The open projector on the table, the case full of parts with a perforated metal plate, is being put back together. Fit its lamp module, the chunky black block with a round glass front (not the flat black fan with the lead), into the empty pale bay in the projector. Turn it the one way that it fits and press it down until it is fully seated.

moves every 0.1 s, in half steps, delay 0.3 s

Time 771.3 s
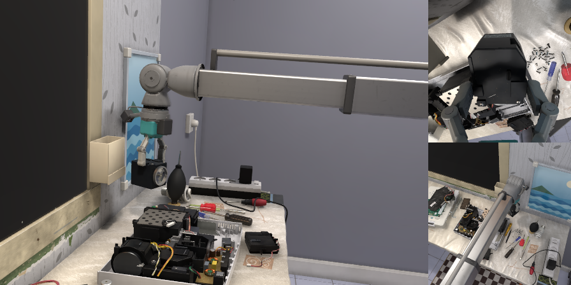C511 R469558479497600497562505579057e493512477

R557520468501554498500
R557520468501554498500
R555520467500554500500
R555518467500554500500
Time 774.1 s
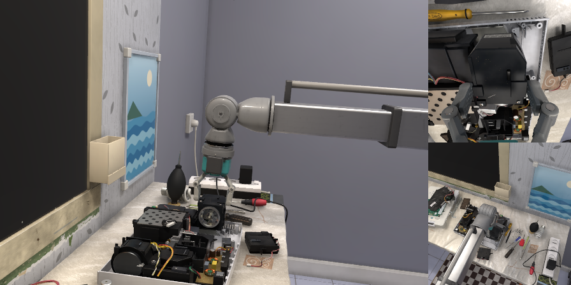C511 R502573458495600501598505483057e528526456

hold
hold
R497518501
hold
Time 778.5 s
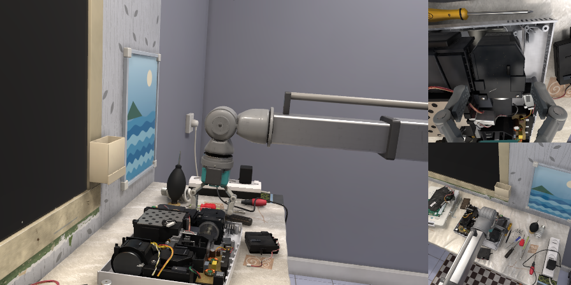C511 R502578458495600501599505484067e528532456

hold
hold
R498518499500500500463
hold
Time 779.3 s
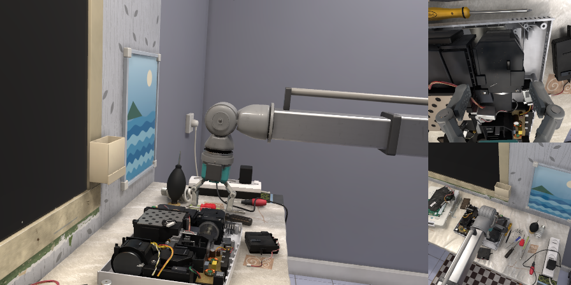C511 R502576458495600501599505484061e528530456

hold
hold
hold
hold
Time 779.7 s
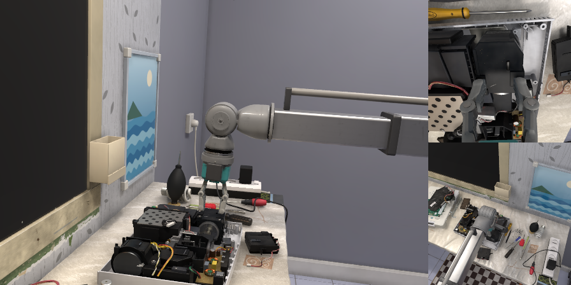C511 R502576458495600501599505484030e528530456

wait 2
R497520501
R497524501
R497526501
R499526502
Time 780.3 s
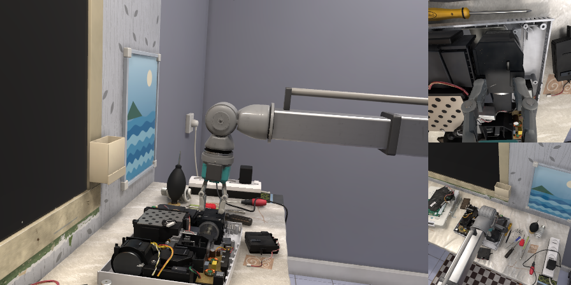C511 R502576458495600501599505484030e528530456

R499526502
R497526501
R497528501
R496520503e513500484
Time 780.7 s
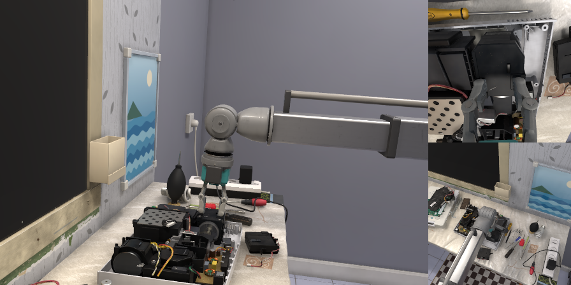C511 R502578458495600501599505484030e528531456

hold
hold
R495520502
hold
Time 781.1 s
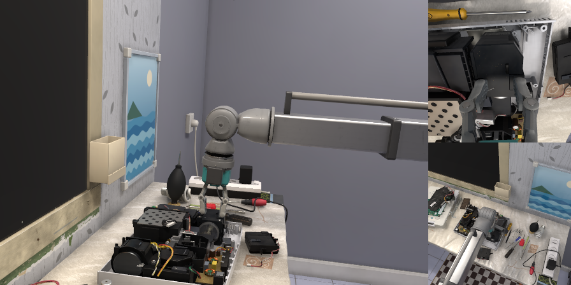C511 R503578458495600501599505484030e528532456

hold
R495512502e513492484
R495498502e513478484
R497480501e516464484
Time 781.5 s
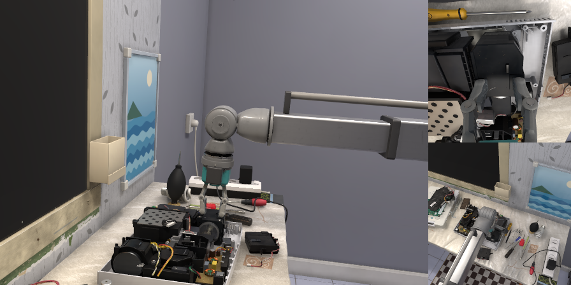C511 R503578458496600501599505484030e528532456

R500466500e516456484
R499458502e516454484
R499460502e514454483
R497462501e513456484
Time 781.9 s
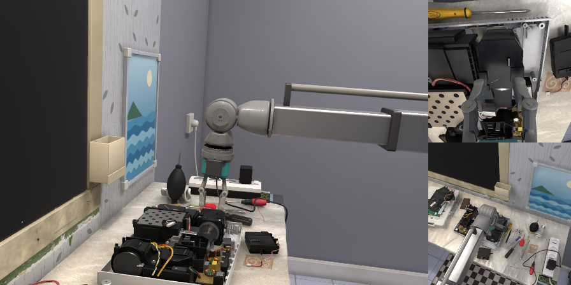C511 R502573458495600501599505484030e528528456

R497462501e514456483
R498462499e514456483
R498464499e514456483
R497474501e513456484
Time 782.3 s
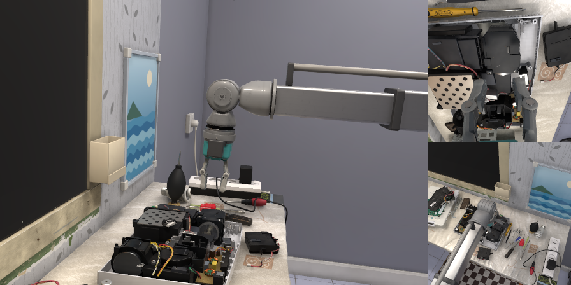C511 R502563458495600501599505484030e528518456

R497490501e513472484
R499510502
hold
hold
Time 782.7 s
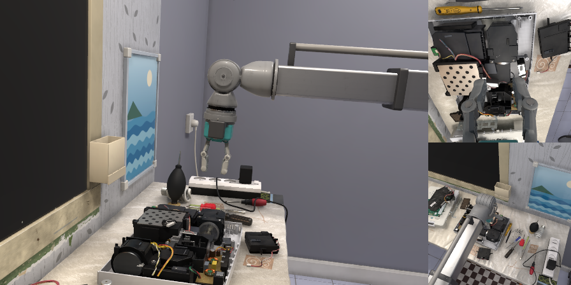C511 R502553458495600501599505484030e528508456

R497518501
R497518501500500500540
hold
hold
hold
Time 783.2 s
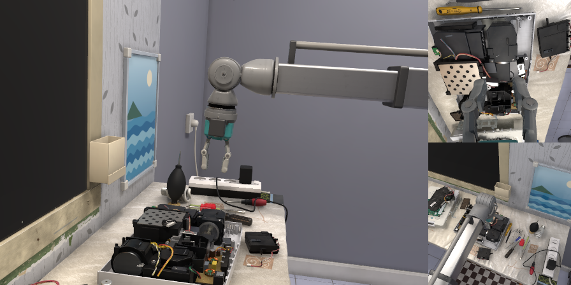C511 R502553458495600501599505484030e528507456

hold
hold
hold
hold
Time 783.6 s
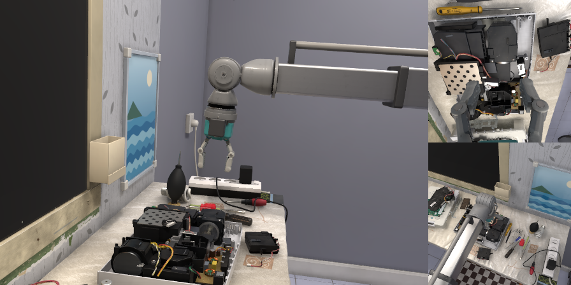C511 R502553458495600501599505484049e528507456

hold
hold
hold
hold
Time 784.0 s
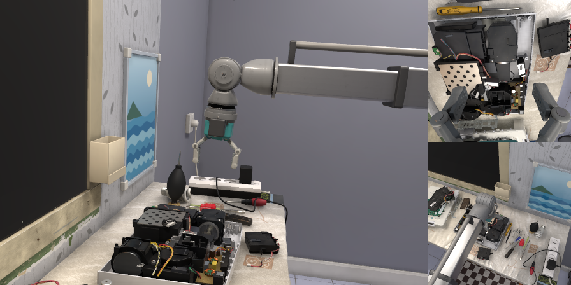C511 R502553458495600501599505484070e528507456

hold
hold
hold
hold
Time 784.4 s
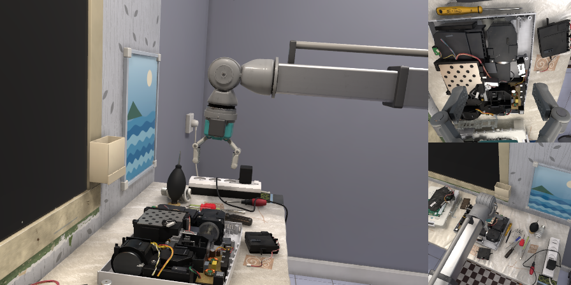C511 R502553458495600501599505484070e528507456

hold
hold
hold
hold
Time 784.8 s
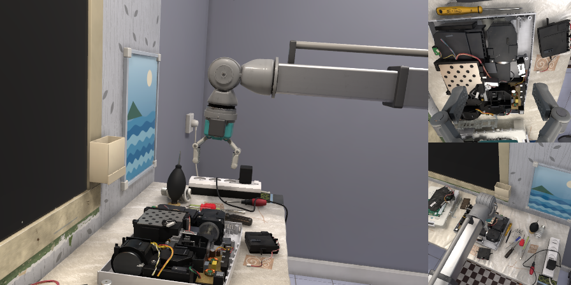C511 R502553458495600501599505484070e528507456

done
